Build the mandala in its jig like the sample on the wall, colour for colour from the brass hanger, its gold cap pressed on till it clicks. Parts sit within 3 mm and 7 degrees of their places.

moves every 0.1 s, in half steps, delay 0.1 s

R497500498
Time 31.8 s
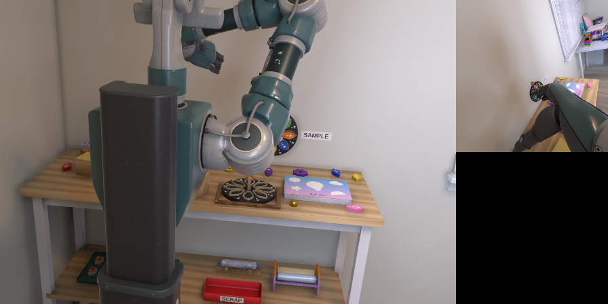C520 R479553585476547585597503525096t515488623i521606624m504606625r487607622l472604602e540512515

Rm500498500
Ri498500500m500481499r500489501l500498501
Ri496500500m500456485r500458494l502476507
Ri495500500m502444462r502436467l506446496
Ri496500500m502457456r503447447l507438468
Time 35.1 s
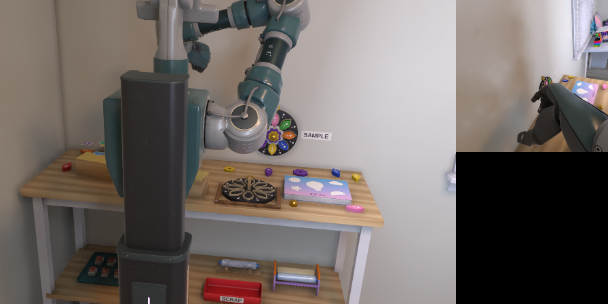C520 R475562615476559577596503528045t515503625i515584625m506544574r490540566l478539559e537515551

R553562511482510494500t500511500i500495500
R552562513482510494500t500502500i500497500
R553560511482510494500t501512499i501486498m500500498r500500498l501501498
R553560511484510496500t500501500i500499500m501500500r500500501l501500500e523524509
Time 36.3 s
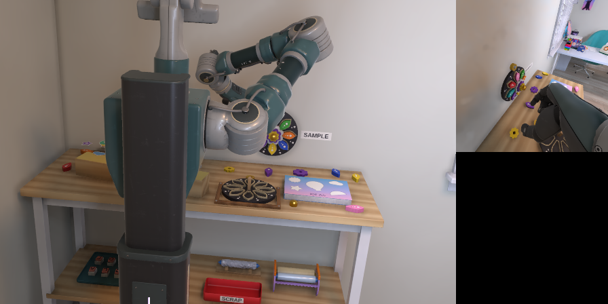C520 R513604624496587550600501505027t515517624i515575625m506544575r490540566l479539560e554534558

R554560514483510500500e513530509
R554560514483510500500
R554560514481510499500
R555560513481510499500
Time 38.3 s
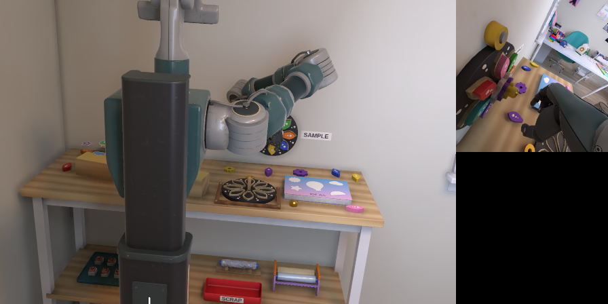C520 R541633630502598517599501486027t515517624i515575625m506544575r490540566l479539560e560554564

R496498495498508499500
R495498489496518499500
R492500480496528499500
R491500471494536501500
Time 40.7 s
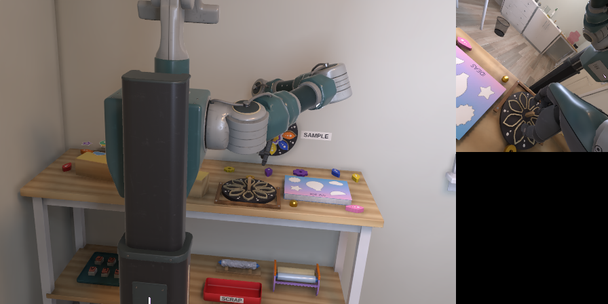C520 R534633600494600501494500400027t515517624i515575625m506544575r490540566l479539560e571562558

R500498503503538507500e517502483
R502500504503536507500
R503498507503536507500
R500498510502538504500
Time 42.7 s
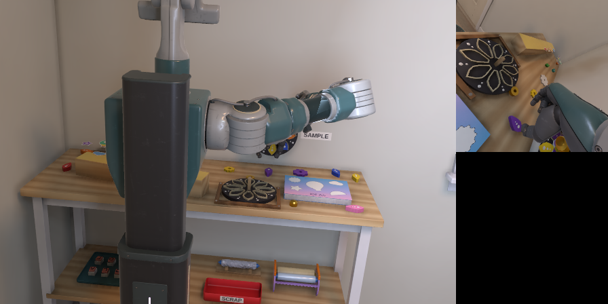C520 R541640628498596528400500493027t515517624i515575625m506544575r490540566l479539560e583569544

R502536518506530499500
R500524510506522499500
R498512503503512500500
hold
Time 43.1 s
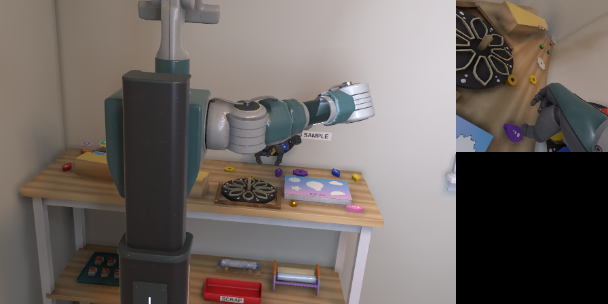C520 R543649633505595532401500515027t515517624i515575625m506544575r490540566l479539560e583571544

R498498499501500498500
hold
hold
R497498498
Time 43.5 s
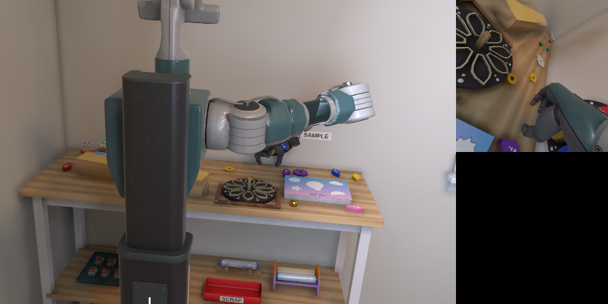C520 R543649634506594532402501517027t515517624i515575625m506544575r490540566l479539560e583571544

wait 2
R501488461500502500500t500502500i500498500
R509480430500506500500t501506500i501495500m500500499r500500499
R536478442502510501500t500502500i500499500r500500499e536502430
R560488482502512501500t500506499i500495499
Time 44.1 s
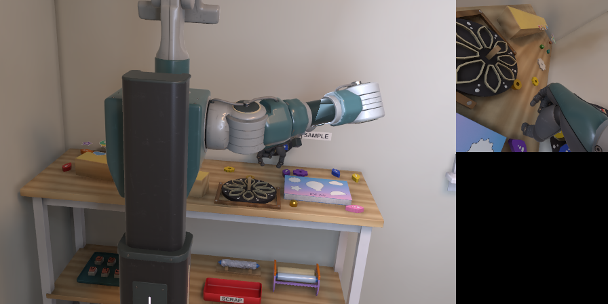C520 R545647625507594532402500520022t515521624i516573625m506544574r490540566l479539559e587569537

R567506531500510500500t500499500i500501500r500500501
R557518561500506500500i500501500m500500501r500500501
R531520547
R508514516501502498500
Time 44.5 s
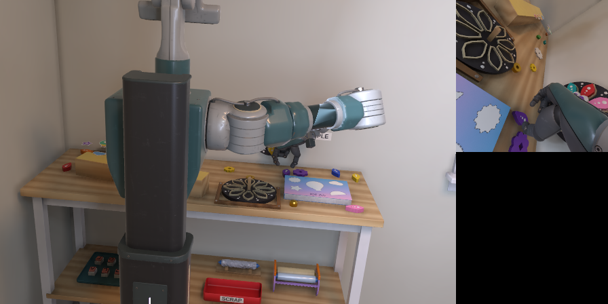C520 R558648632508594532404499526022t515521624i516573625m506543574r490540566l478539559e587573536

R500504497t500499500
hold
hold
hold
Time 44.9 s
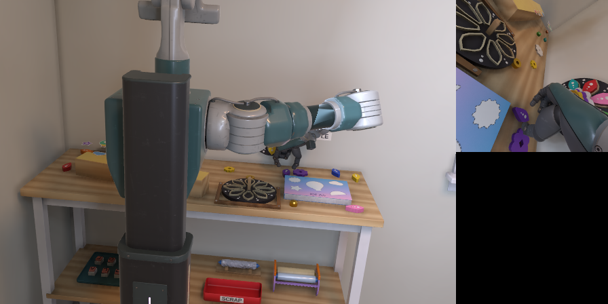C520 R559650633509594533404500527023t515520624i515573625m506543575r490540566l478539559e587574538

hold
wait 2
R498502496
R496506495
R496508495
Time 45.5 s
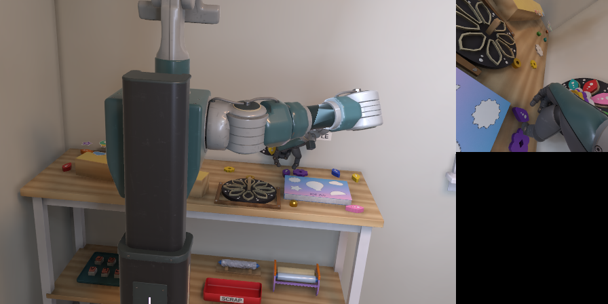C520 R559650633509594533404500527023t515520624i515573625m506543575r490540566l478539559e587574538

R497508498
R498510499
R497510498
R498510496
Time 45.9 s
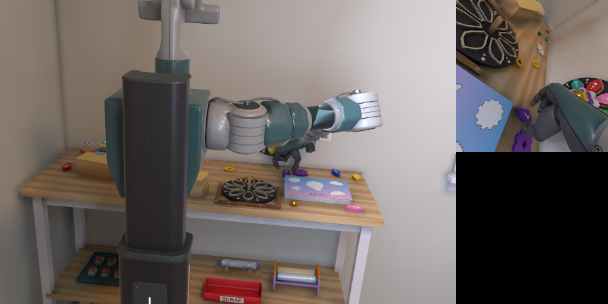C520 R558652632509594533404500527023t515520624i515573625m506543575r490540566l478539559e587575538

R498510499
R498508499
R498506499
R497506498
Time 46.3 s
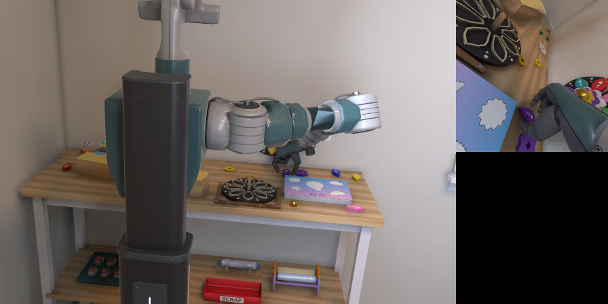C520 R558655632509594533404500527023t515520624i515573625m506543575r490540566l478539559e586576539

R497506498
R497506498
R498498499
R498498499
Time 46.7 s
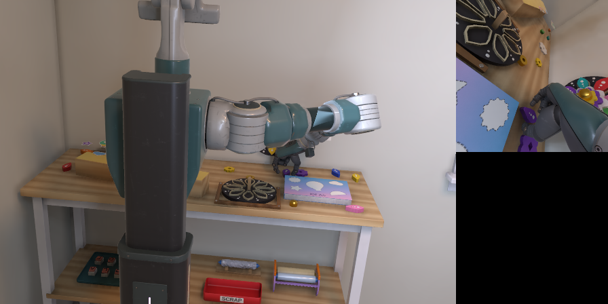C520 R558656632509594533404500527024t515520624i515573625m506543575r490540566l478539559e586577539

hold
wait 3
R497498500
R495498504t500503500i499498500
Rt500505500i499496500
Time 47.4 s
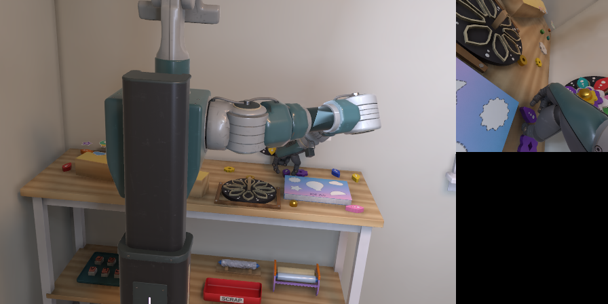C520 R558656632509594533404500527024t515520624i515573625m506543575r490540566l478539559e586577539

Ri500496500
Rt500504500i500496500
Rt500504500i500496500
Rt500504500i500496500
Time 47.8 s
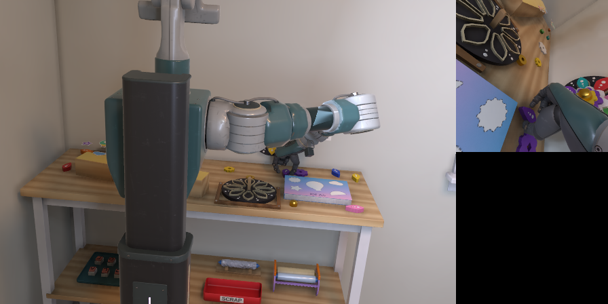C520 R558656633509594533404500527018t515524624i515570625m506543574r490540566l478539559e586577540

Rt500504500i500496500
Rt500504500i500496500
Rt500504500i500496500
Rt501503499i500497499m500500499r500500499
R498498499t501506498i501493498m500500497r500500497l500500498
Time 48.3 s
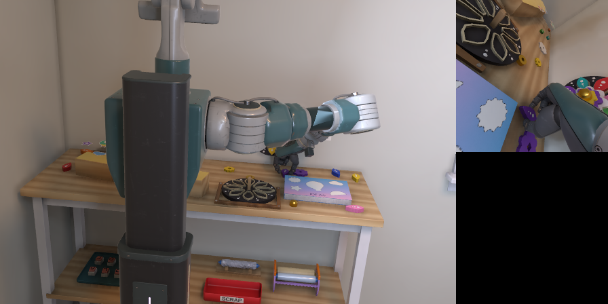C520 R558656633509594533404500527012t514528625i515566626m506543574r490540566l478539559e586577540

Rl501500497
Ri501495499m500500497r500500497
Rt500504499i500496499m500500497r500500497l501501497
Rm500500497
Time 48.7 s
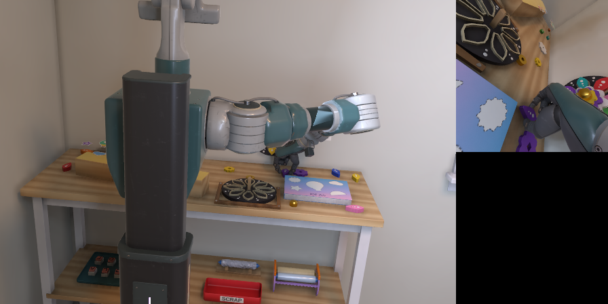C520 R558656633509594533404500527011t515528624i515565625m506544572r490540563l479539557e586577540

Rm500500497r500501498
hold
R497496498498498499500
R495486494498490499500
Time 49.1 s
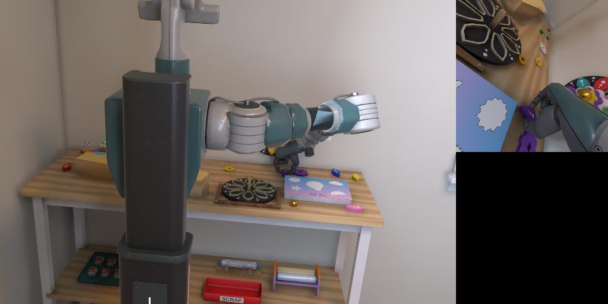C520 R558656633509594533404500527012t515528624i515566625m506544568r490541561l479540555e586577540

R491474486500482500500
R487458473500474500500
R480444463498468499500
R474438457498464499500
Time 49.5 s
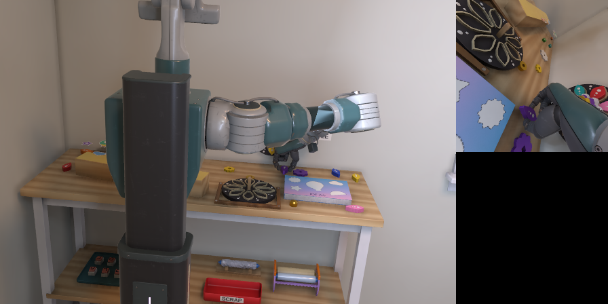C520 R556651630505594533401500515012t515528624i515566625m506544568r490541561l479540555e587575538

R472442450498462499500
R470454449497462500500t500505499i501495499
R472468450496464499500t500506499i501494499r500500499l500500499
R471484452497464498500t500507499m500500499r500501498
